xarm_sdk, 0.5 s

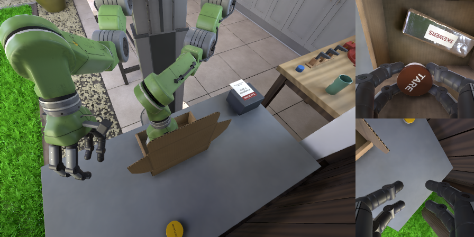R 520 -340 1059, 40 -13 -91, 78 -47 41, 34, tips 18 -25 147, 18 25 147, -18 25 147, -18 -25 147. L 480 -138 907, 17 3 -99, -16 99 0, 33, tips 19 25 145, 18 -24 145, -18 -26 146, -18 26 146. Base. Camera 695 -179 1449, -50 18 -85, 31 95 2
right.set_servo_cartesian([520.0, -340.2, 1059.2, 155.5, -5.1, 61.1])
right.set_gripper_position(228)
right.move_thumb(18.4, -25.1, 146.7)
right.move_index(18.4, 24.8, 146.7)
right.move_middle(-18.4, 24.8, 146.7)
right.move_ring(-18.4, -24.6, 146.9)
left.set_servo_cartesian([480.0, -138.2, 906.9, 179.7, 9.9, -170.6])
left.set_gripper_position(220)
left.move_thumb(18.6, 24.7, 145.4)
left.move_index(18.4, -23.9, 145.1)
left.move_middle(-18.4, -25.8, 145.6)
left.move_ring(-18.4, 25.8, 145.8)
base.move(0.0, 0.0, 0.0)

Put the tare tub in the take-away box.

right.set_servo_cartesian([520.4, -340.8, 1058.8, 155.5, -5.2, 61.1])
right.set_gripper_position(232)
right.move_thumb(18.4, -25.5, 147.0)
right.move_index(18.4, 25.3, 147.0)
right.move_middle(-18.4, 25.3, 147.0)
right.move_ring(-18.4, -24.9, 147.0)
left.set_servo_cartesian([481.2, -138.4, 861.5, 179.9, 9.9, -170.6])
left.set_gripper_position(122)
left.move_thumb(18.6, 22.8, 145.2)
left.move_index(18.4, -19.4, 144.2)
left.move_middle(-18.4, -19.8, 144.7)
left.move_ring(-18.4, 20.5, 144.5)
